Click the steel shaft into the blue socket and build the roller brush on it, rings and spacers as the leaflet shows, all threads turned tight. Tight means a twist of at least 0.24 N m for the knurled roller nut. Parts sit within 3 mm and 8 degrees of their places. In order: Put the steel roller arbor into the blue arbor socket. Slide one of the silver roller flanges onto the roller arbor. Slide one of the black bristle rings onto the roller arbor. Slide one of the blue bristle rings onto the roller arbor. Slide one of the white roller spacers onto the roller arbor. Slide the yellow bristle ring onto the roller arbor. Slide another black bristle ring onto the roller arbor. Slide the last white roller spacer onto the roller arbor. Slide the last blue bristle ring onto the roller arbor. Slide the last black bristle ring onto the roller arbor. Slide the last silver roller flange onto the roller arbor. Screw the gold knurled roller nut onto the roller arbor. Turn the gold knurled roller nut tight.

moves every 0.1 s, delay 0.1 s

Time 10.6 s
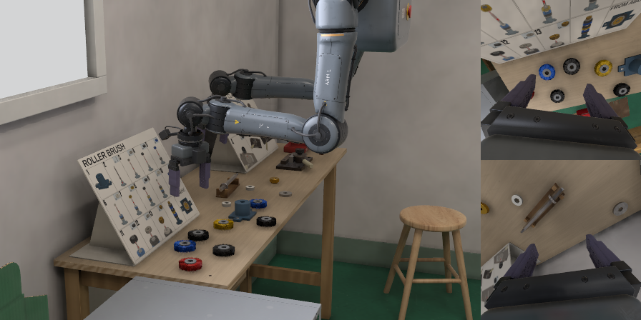C515 R477636826484596521430504428094e575588811 L467642707496600504571500571094e553594676

R497485524518464500500e515495531
R498483523521461499500e516492534
R498483520522459497500e517490534
R501484516523459495500e517488534
R503485512525458493500e518486534
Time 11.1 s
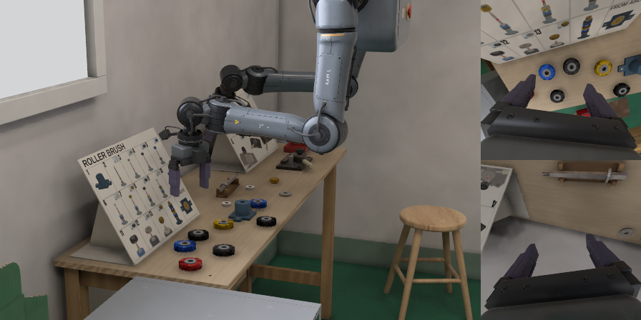C515 R476627838464586537496539408094e584585827 L467642707496600504571500571094e553594676

R506487508526457492500e519484534
R509490505526457490500e519482534
R513492502526457489500e519480532
R515494499526458488500e520478530 L500500500
R519498496526459487500e519476528
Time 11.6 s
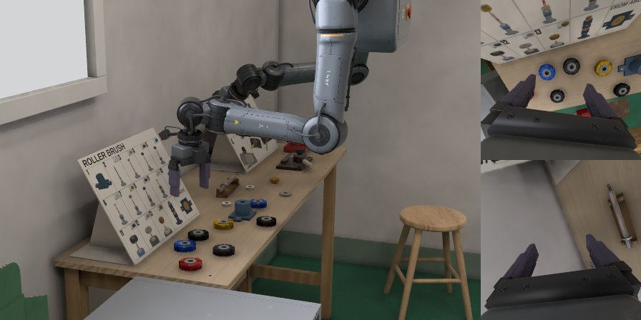C515 R481621841446575540566566464094e595576846 L467642707496600504571500571094e553594676

R522500495525460487500e519475526
R524501494523461488500e518474524
R526503493522463488500e517474522
R528504493521466488500e515475519
R528505493519468489500e514475516
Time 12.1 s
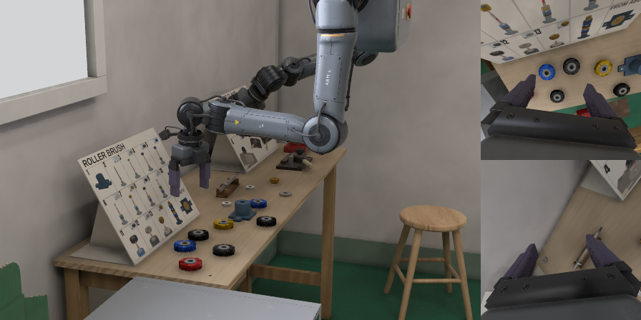C515 R496622837438573529573540555094e607559862 L467642707496600504571500571094e553594676

R528505494517471490500e513476514
R528505495515474490500e512478512
R526504495512476491500
R523504495510479493500
R519503496509483495500
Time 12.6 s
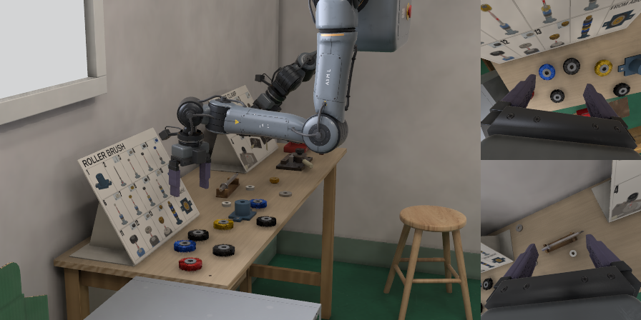C515 R509624834440577519544512589094e612548867 L467642707496600504571500571094e553594676

R516502497507487495500
R512501498505491496500
R507501499502494498500
R504501500501497499500
hold
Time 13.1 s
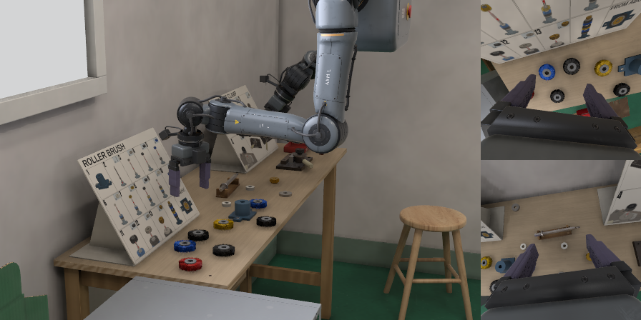C515 R516625832442580515526500597094e615542870 L467642707496600504571500571094e553594676

hold
hold
L495499488498499501500
L489497474495498503500
L484495460493497505500
L481494452491496505500
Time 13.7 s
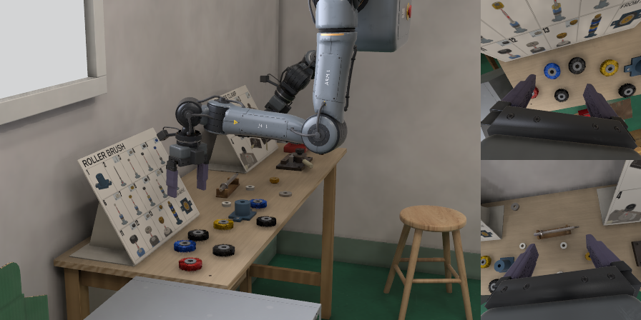C515 R516625832442580516526500597094e615542870 L464641699493600499569506572094e551593670

L479494448490495505500
L478493447490496506500
L478493447490496506500
L479493447490495506500
L478493447490495506500
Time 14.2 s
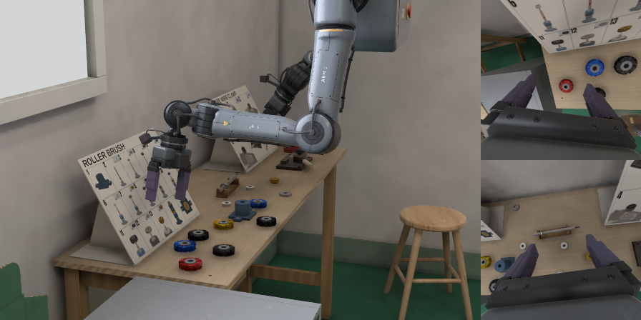C515 R516625832442580516526500597094e615542870 L453638673484597482562524575094e546591658

L479493447490496506500
L479493447490496506500
L479492447490496506500
L479492448490496506500
L479492448490496506500e490488479
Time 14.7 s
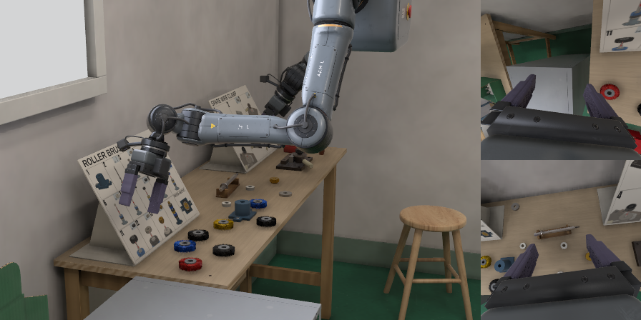C515 R516625832442580516526500597094e615542870 L440634644476589462552545573094e540586647

L479490447489495507500e489487478
L480486447489496507500e487487480
L481480451490498506500
R500500500 L483474453490499505500
L485469456490501504500
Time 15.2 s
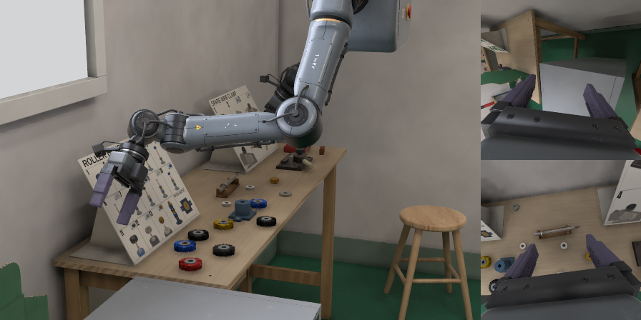C515 R516625832442580516526500597094e615542870 L428626615469577444540564566094e533579637

L485464459490502503500
L486462460490501504500e494482479
L486461460490501504500
L487461460490502503500
L487461461490502504500
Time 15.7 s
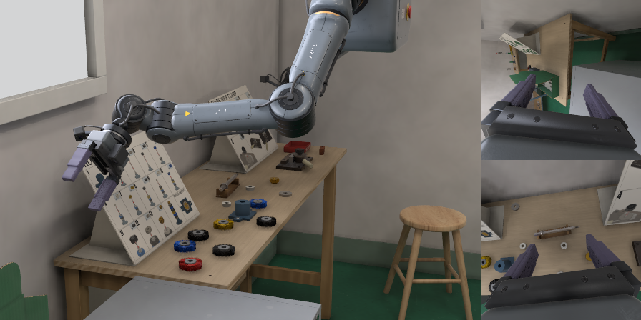C515 R516625832442580516526500597094e615542870 L419607592462562431535578551094e529570626

L487462461490502504500
L487461460490502504500e493481485
L487460461489502504500e492479485
L487458463489502503500e491479487
L487457467489503501500e492479487
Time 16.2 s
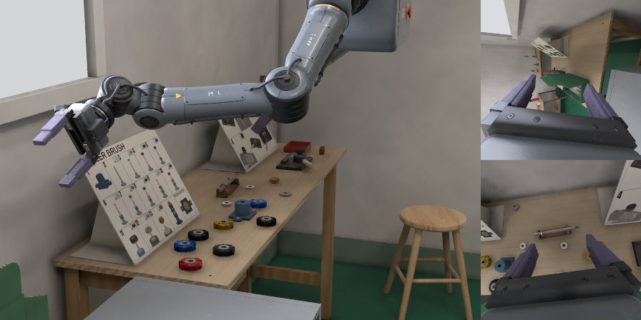C515 R516625832442580516526500597094e615542870 L411585570456544422531589533094e525560619

L488454470487504499500e493477486
L489450474486505497500e495475486
L489448479486506495500e497474486
L490448481486507494500e498474486
L490447482485507494500e499473487
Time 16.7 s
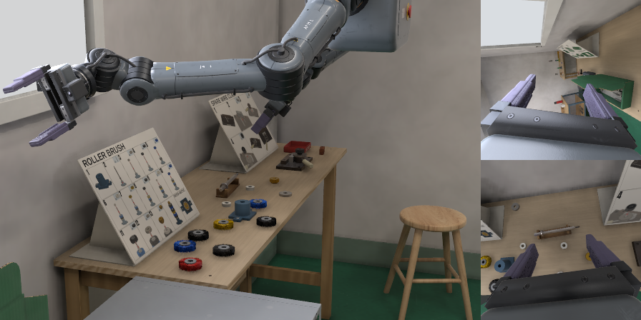C515 R516625832442580516526500597094e615542870 L404558554450526417535593508094e521547611

L490448484484507494500e499472488
L490452487485507494500e499474490
L494471492492504496500
hold
hold
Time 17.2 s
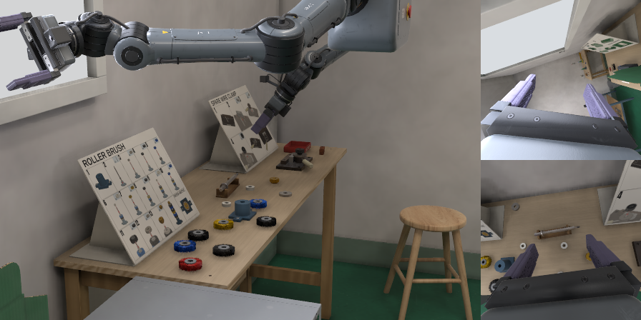C515 R516625832442580516526500597094e615542870 L399533547442510419544588480094e520534606

hold
L496487499493503495500
L493475498488506490500
L492476501487506489500
L492484506487505488500
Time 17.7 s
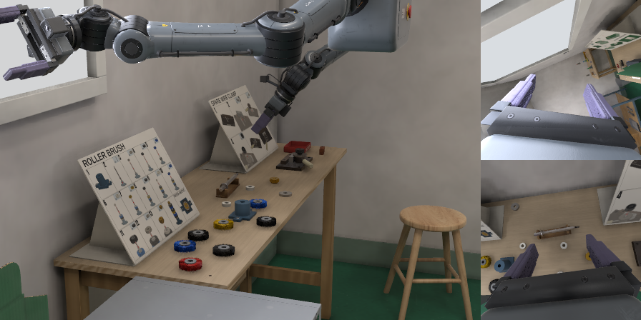C515 R516625832442580516526500597094e615542870 L397528546439507421549582470094e520530604

L492487508488505487500e500479495
L492487508488506487500e502480495
L492486508487506487500e501482496
L492488509488506487500
L492488509488506488500
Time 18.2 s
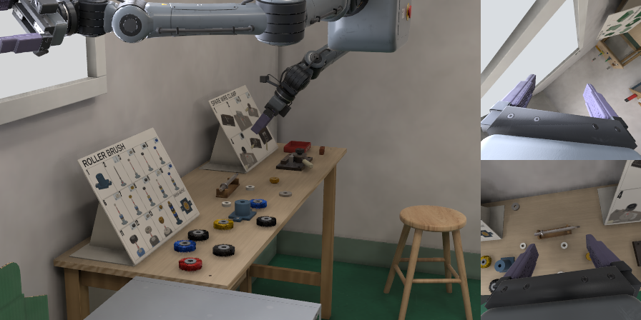C515 R516625832442580516526500597094e615542870 L393520550432503426561557446094e520520602

L493490509488505487500
L493494511488505487500
L493499513488506487500
L495505514488506487500
L495508515488506487500
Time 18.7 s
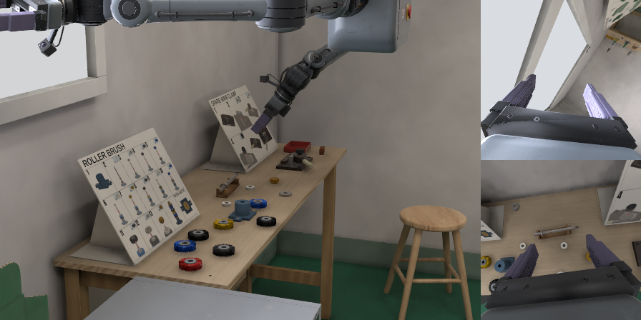C515 R516625832442580516526500597094e615542870 L389516557425504434565523427094e521512601

L495512516488506487500
L496514518488506487500
L496514518489506487500
L496514518489506487500
L496515517488506487500
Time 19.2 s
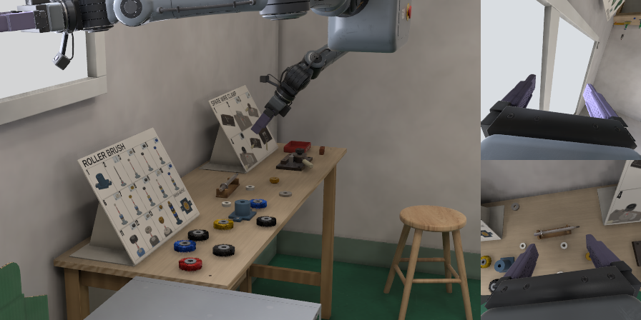C515 R516625832442580516526500597094e615542870 L387522566420508441559493419094e521509601

L496514517488506487500
L496514517489506487500
L496515518489506487500
L496515518488506486500
L497514517488506487500
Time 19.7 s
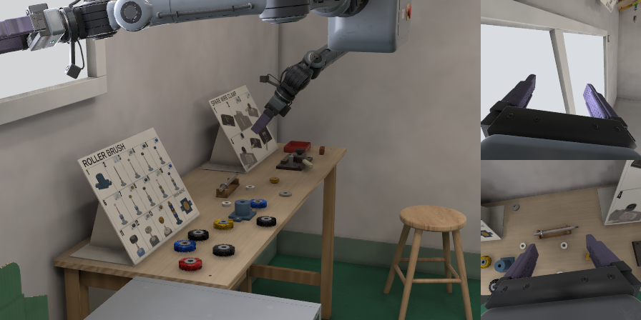C515 R516625832442580516526500597094e615542870 L385530576416515448543461419094e521511601

L498516518488506487500
L499518520488507487500
L501519521489508488500
L503519521489509489500
L505521521488510489500
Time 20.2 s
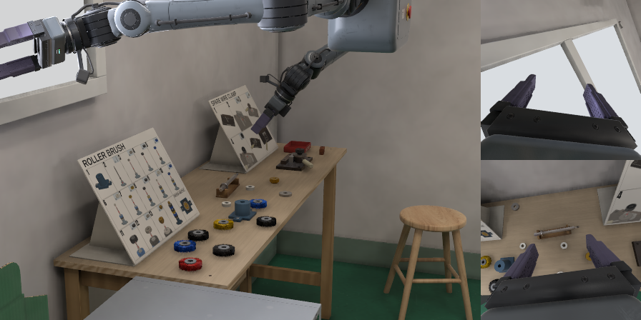C515 R516625832442580516526500597094e615542870 L385541587414525455518432428094e521513601

L506523523488510490500
L507523524488510490500
L508523524488511490500
L508524524489511490500
L507524524489510489500
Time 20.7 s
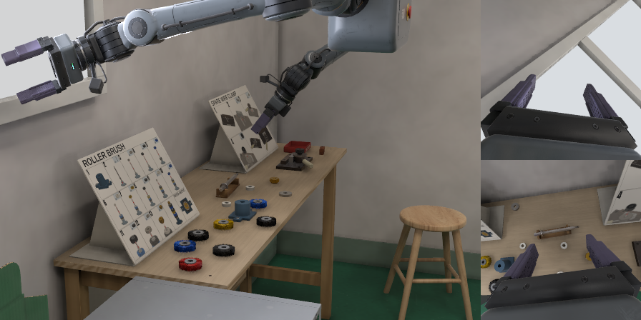C515 R516625832442580516526500597094e615542870 L389552599412531465493417444094e522509600

L507524524488510489500
L507522522489510491500
L505513513494506494500
L502504504498502498500
hold
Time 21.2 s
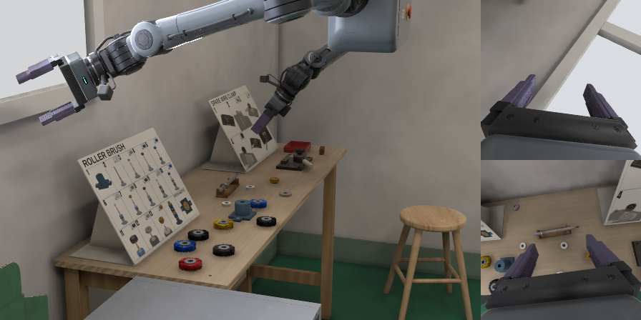C515 R516625832442580516526500597094e615542870 L393564610413540473470411464094e522510600

hold
L503510510495504495500
L506521520490509491500
L508525525489510490500
L509524524489510490500
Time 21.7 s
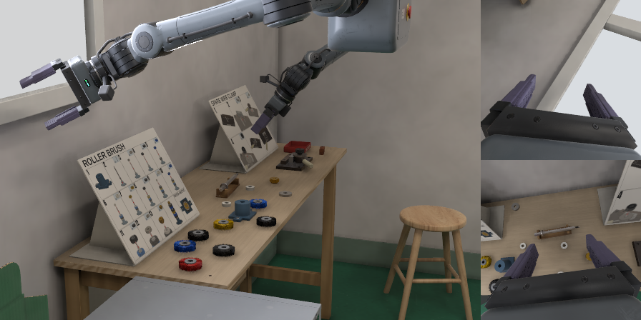C515 R516625832442580516526500597094e615542870 L394568615414544475462411474094e522513601

L509523524488510490500
L508523523488510490500
L509524524488511489500
L509524523488511490500
L511523523489510490500
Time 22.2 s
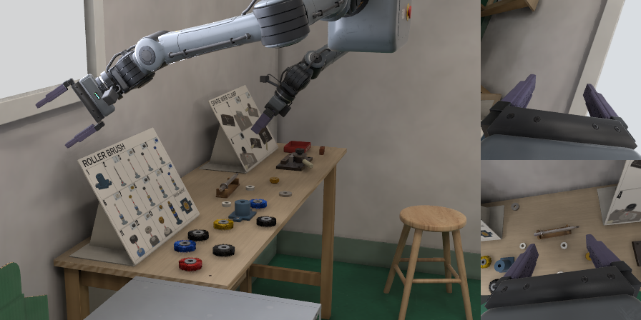C515 R516625832442580516526500597094e615542870 L399581628419555481443418504094e521523602

L514522524489511490500
L516518524490513493500
L518515524491515496500
L520514524491516496500
L522513524491516496500
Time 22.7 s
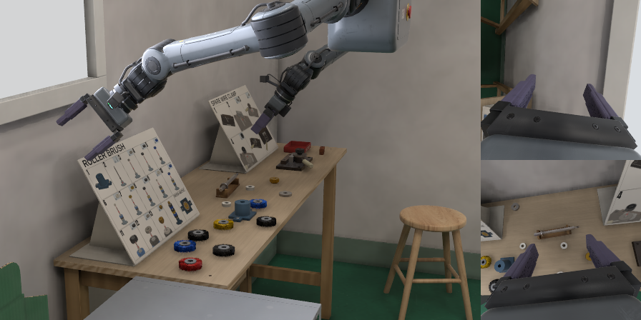C515 R516625832442580516526500597094e615542870 L408592641423563487437430535094e520527603

L523512524492516496500
L523513525492517496500
L522513525492517496500
L523514525492516496500
L523513524491516497500
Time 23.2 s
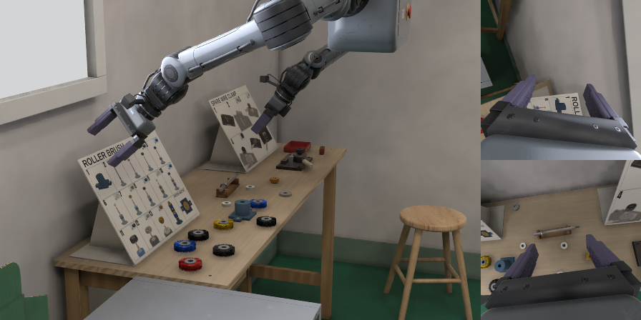C515 R516625832442580516526500597094e615542870 L421600654426567500448443564094e522522602

L524513524491516497500
L523513524492516496500
L523513525492516496500
L523513525491516496500
L524513524491516496500
